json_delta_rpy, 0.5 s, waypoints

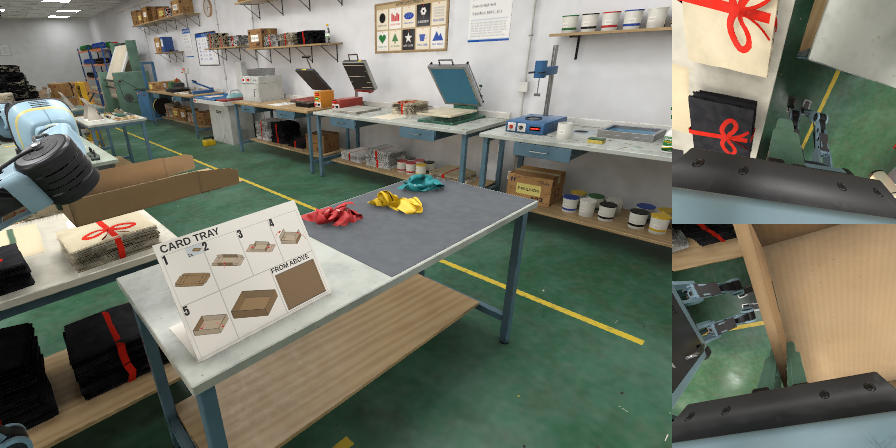R 368 -66 1162, 0 0 -100, 100 -1 0, 9. L 380 265 1142, -6 -1 -100, -1 -100 1, 0. Base. Camera 224 -1207 1474, 62 68 -40, 73 -69 -5

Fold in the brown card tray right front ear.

{"right": {"position": {"x": -0.5, "y": -0.1, "z": 0.5}, "rotation": {"roll": 0.0, "pitch": -0.3, "yaw": 0.0}, "grip": 0.00}, "left": {"position": {"x": -0.6, "y": -0.1, "z": 0.3}}, "base": {"forward": -10.4, "left": -54.2, "turn_left": 2.9}}
